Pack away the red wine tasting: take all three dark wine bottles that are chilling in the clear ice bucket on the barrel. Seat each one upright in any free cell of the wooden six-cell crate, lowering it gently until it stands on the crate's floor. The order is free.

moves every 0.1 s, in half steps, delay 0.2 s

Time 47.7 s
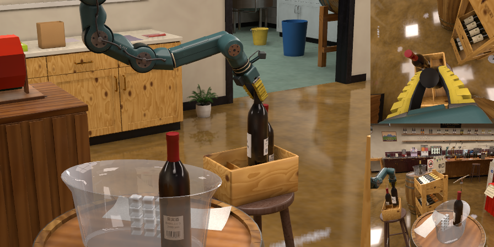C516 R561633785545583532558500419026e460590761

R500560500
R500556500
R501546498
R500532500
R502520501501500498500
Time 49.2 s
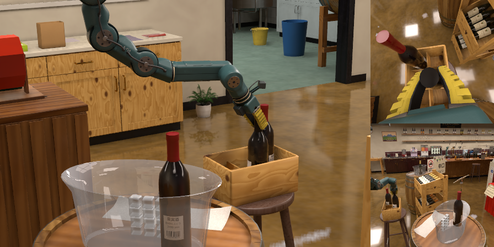C516 R561658785546583533558499419027e461593761

R498494499
R496486498
R495476497499502502500
R491454495
R489430492
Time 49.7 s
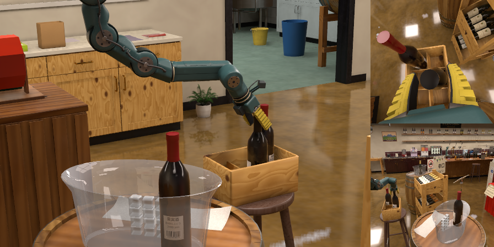C516 R561656784546582533558499419067e461593761

R480418473500504500500
R471416453500508500500
R462426432500512500500
R461434420500514500500
R457446411501518503500
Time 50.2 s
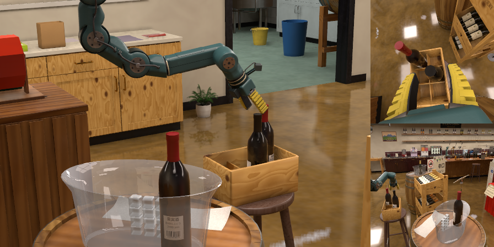C516 R557641780547582531556499417067e454593758

R456450408501520503500
R455456406499520502500
R456460404499522502500
R455462401500524500500
R455464401500524500500
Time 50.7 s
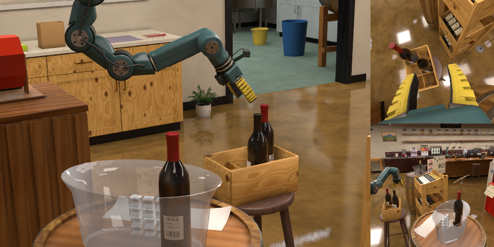C516 R545624756552582523541499409067e443594752

R455468401499524502500
R455470401499526502500
R455470398499528502500
R453472398499530502500
R455472398500530500500
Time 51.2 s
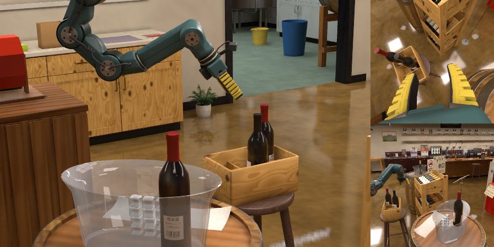C516 R533614730556582511520500402067e435593749

R455474398500528500500
R456474397499528502500
R454476396499530502500
R456478397499530502500
R456478397500530500500
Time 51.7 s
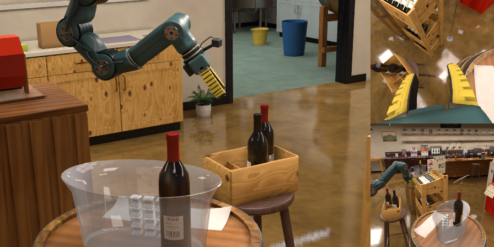C516 R521606703557582497494500400067e434592746

R456478397500528500500
R456480397499528502500
R458480396497526501500
R457482395497526501500
R456484397500526500500
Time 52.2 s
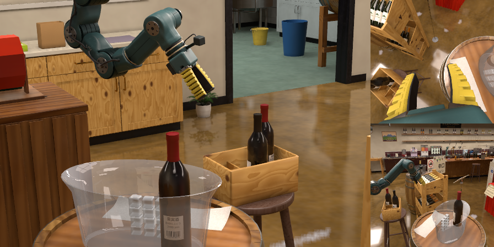C516 R509601676554582482468501405067e438589739

R457484398500524500500
R457484395497522501500
R457486393497522501500
R459488394498522499500
R461490395498520499500
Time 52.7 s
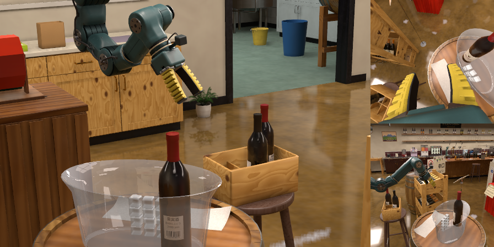C516 R498596648549582471449500414067e443584725

R461492395499518502500
R462494393499516502500
R465498392497516501500
R468504399498514499500
R478510413498512499500
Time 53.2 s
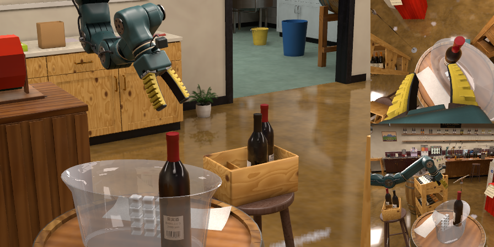C516 R488594623544582464436501423067e445575708

R488514430497508501500
R497518455
R502516476
R505512491
hold
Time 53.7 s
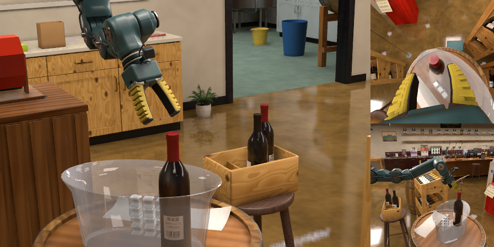C516 R482596599540582460429500430067e446566695

hold
hold
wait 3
R498500499
hold
hold
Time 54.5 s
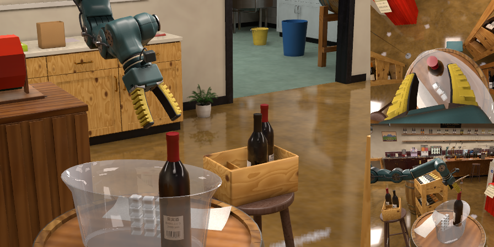C516 R482598598540582459429500430067e446566694

hold
R505508496
R507516490
R513530484
R516542479
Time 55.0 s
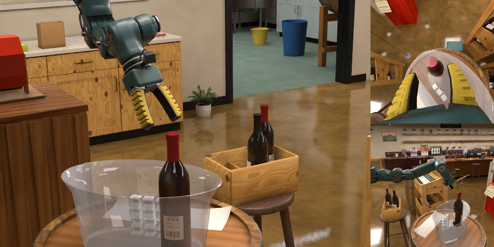C516 R483599597540582459429500430067e446566694

R519548476
R520546475
R519540478
R516532483e511480483
R510522490e508484489
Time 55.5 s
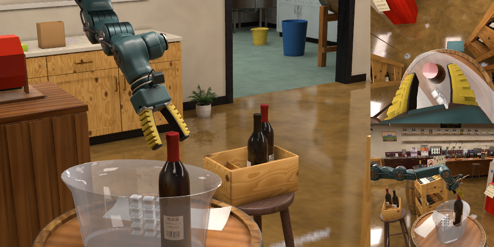C516 R488610591540582459429500430067e449563689

R506512494e506492492
R502506496e504498497
Re503500499
hold
R500500500500500500460
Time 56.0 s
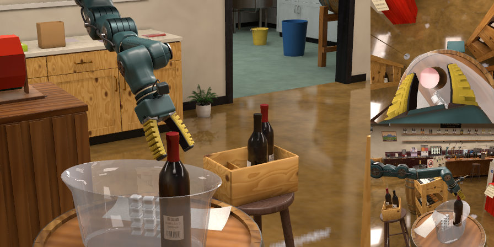C516 R490614589540582459429500430067e451559686

R500500500500500500460
R500500500500500500460
R500500500500500500460
R500500500500500500460
R500500500500500500470
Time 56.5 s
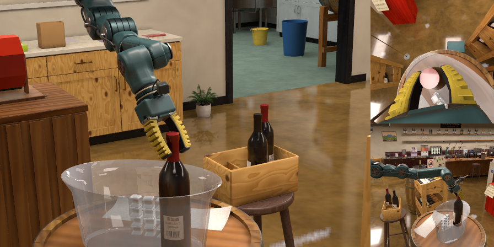C516 R490614589540582459429500430042e451559686

hold
hold
hold
hold
hold
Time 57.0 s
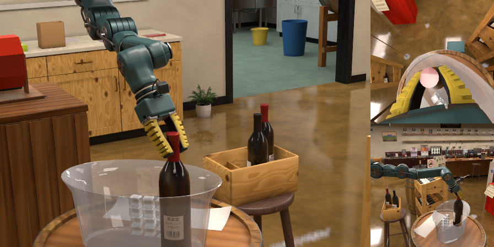C516 R489614589540582459429500430027e451559686

R502498501
R500490500
R501478498
R502460496
R503432495
R503406490
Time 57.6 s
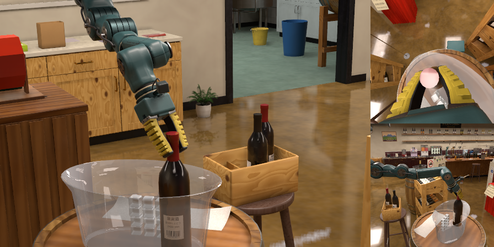C516 R489613590540583460429500430027e451559687

R500388496
R499378497
R500374496
R501376498
R504380514498498499500
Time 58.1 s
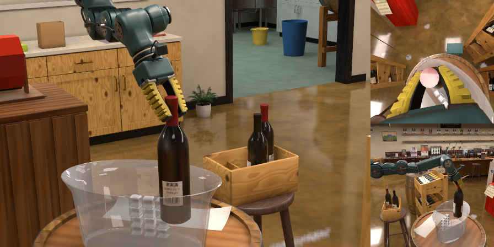C516 R489589590540582459429500430027e451553686

R508388532498496499500
R513412559500494500500
R519432583501492498500
R529458597501488498500
R539474600500484500500
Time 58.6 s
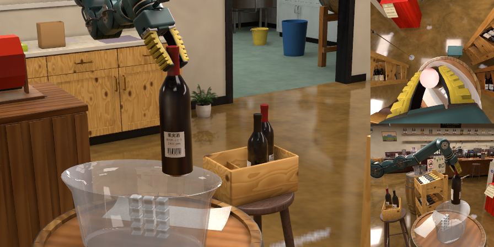C516 R491565596541582460430499428027e452544688

R548488601502482501500
R552492598500482500500
R554500597500480500500
R557502597500480500500
R560506596503480499500
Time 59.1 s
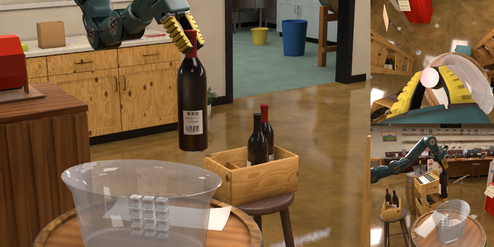C516 R503559625546582466441499419027e455554701

R560508596501478498500
R555512596500478500500e508524548
R555514596500478500500e506520548
R554516597502476501500e502518547
R552518598501476498500
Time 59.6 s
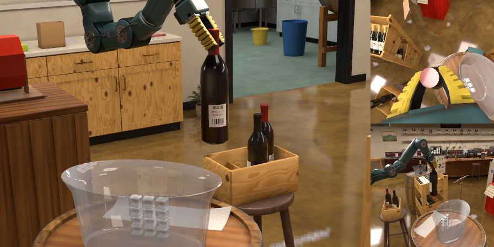C516 R518563651552582475457499409027e458562714

R546522597501476498500
R543524598500476500500
R537524600502476501500
R534524602502476501500
R527528603500476500500
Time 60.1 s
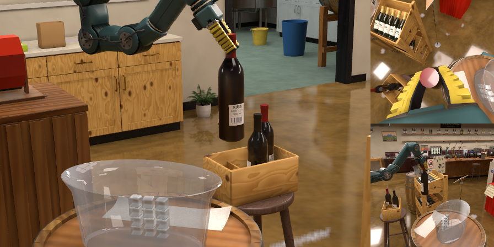C516 R530570677556582487478499403027e458568727

R521530604500476500500
R514530605502476501500
R509528605502476501500
R505528605502476501500
R501530605500476500500
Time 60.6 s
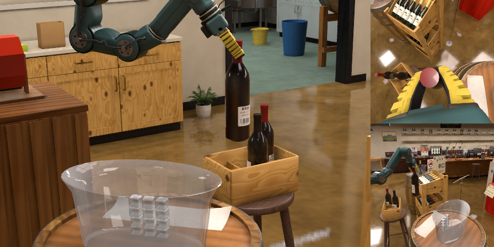C516 R536578702557582498497499400027e454576739

R496530605502474501500
R492528604502474501500
R489526605502474501500
R484528605500474500500
R483530604502472501500
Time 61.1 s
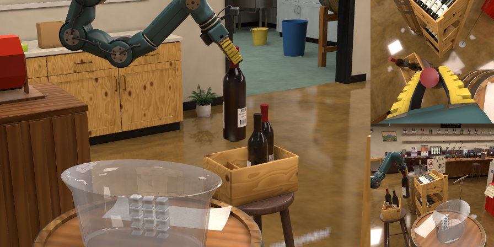C516 R536588733556582512521500402027e446582748

R483528604502472501500
R483526604502472501500
R483526604502472501500
R484530602502472501500
R486534602500472500500
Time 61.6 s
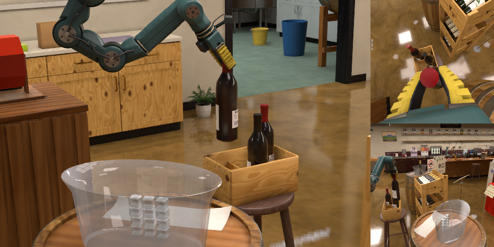C516 R531598761551582525545500411027e437586752

R488538598500472500500
R494540592502474501500
R498544576502480501500
R501546557500486500500
R502542535500492500500
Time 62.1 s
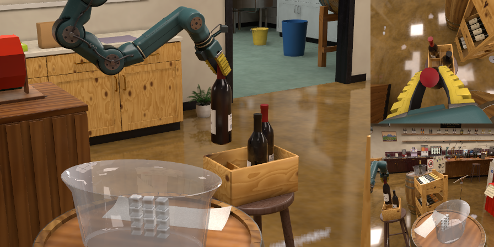C516 R528609787543582537565500424027e434589755

R502536517500496500500
R502524505500498500500
R502512501
R503502499
hold
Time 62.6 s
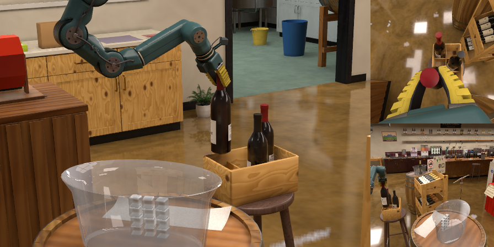C516 R528620794541582540570500428027e433592755

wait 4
R500492500
hold
hold
R501498498
R501506498
R501520498
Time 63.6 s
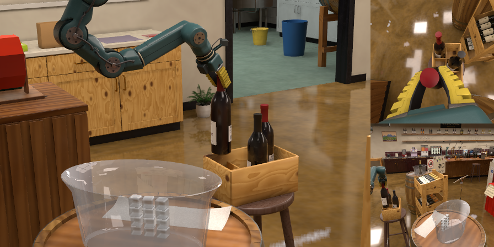C516 R528621794541582539569500428027e433592755

R500532500
R500538500498500499500
R500540500
R501542498
R500542500
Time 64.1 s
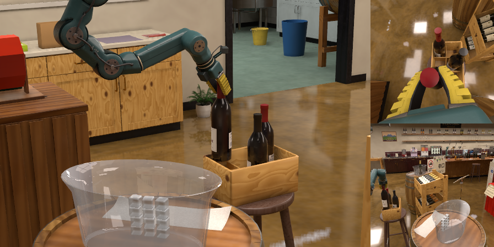C516 R528629794542582539569499428027e432593755

R500550500
R500558500
R499556497
R501548498
R501536498
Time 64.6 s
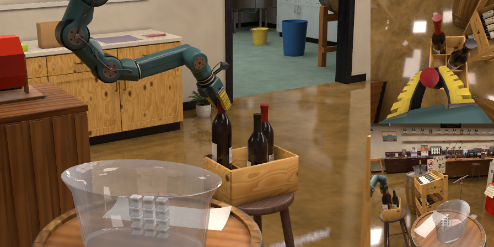C516 R529644794542582539570499428027e431596755

R500528500
R500518500
R500512500500500500500
R500506500
R500504500
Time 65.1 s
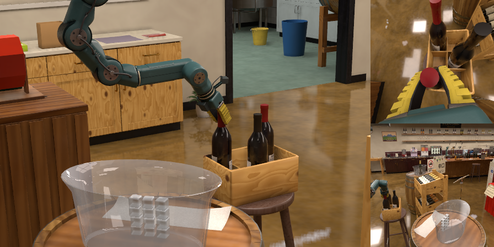C516 R528655794542582539570499428027e432598755

R500502500
R501500498
hold
R498502499
R500500500500500500500
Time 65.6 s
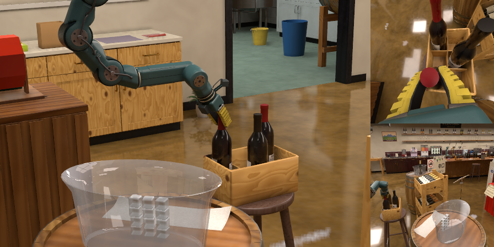C516 R529657794542582539570499428027e432598755

hold
hold
R500504500500500500540
R500502500500500500540
R500500500500500500540
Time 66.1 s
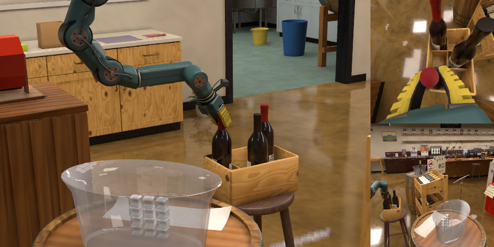C516 R529657794542582540570499428027e432598755

R500494500500500500531
R496488498
R496476495
R490454493
R488430489
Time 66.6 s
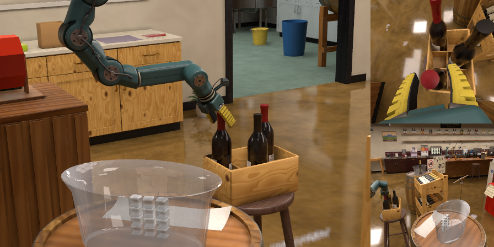C516 R529656794542582540570499428066e432598755

R484412487
R483406484
R484414487
R488430489
R492452494
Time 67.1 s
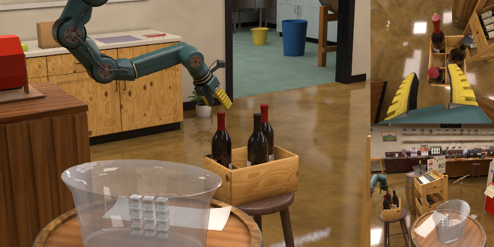C516 R525637791542581540569499428066e427595753

R496470495
hold
R500494500
hold
R500500500
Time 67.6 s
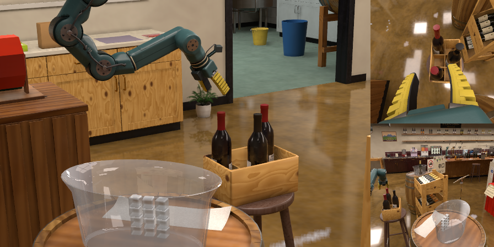C516 R523625789542582540570499428066e427593752

hold
hold
hold
R498502499
hold
hold
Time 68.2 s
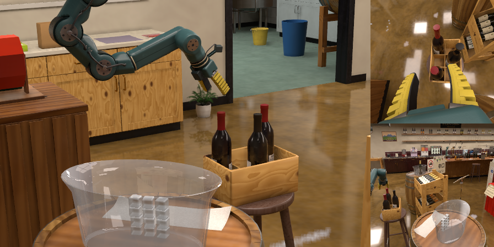C516 R523625789542582540570499428066e427593752

hold
hold
hold
hold
hold
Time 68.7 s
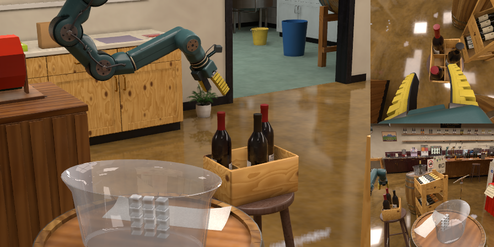C516 R523626789542582540570499428066e427593752

hold
hold
hold
hold
hold
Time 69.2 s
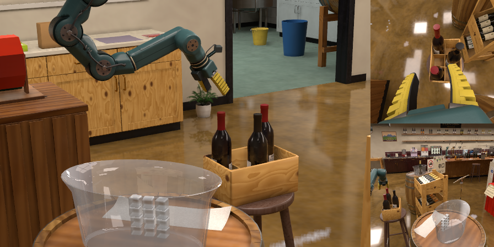C516 R523626789542582540570499428066e427593752

done
